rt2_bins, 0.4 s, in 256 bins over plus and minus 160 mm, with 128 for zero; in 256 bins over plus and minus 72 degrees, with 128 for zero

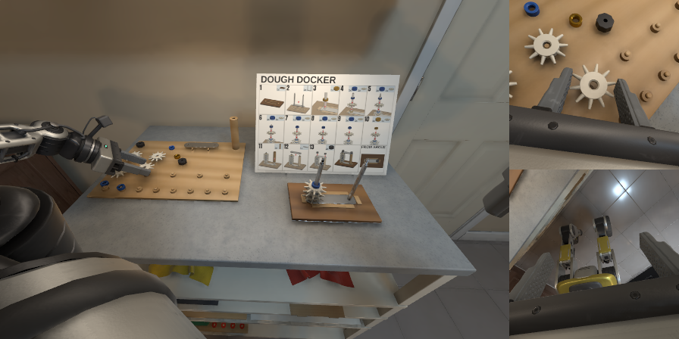R 319 -121 288, 0 0 -100, 0 -100 0, 110. L 285 587 45, 66 -25 -71, -36 -93 0, 55. Base. Head 35 40. Camera 110 49 412, 63 44 -64, 57 -82 0

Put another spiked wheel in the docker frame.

0 128 128 128 128 128 128 0 157 76 158 128 128 123 142 128 128 128 128 128
